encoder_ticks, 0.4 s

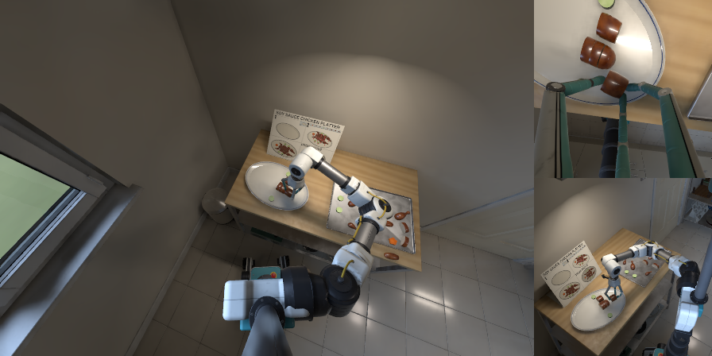R joints 66 46 -62 105 -105 103 5, 480 -166 89, 0 0 -100, -67 -74 0, 31, tips 0 -44 199, 10 5 200, -9 5 200. Torso joints 379. Base. Camera 63 -12 1036, 49 -1 -87, -4 -100 0
2805,2571,1342,3240,857,3224,2102,31,0,-44,199,10,5,200,-9,5,200,379,0,0,2048

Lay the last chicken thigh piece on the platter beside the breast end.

2802,2493,1295,3196,818,3189,2086,16,0,-37,199,9,1,199,-8,0,198,379,0,0,2048
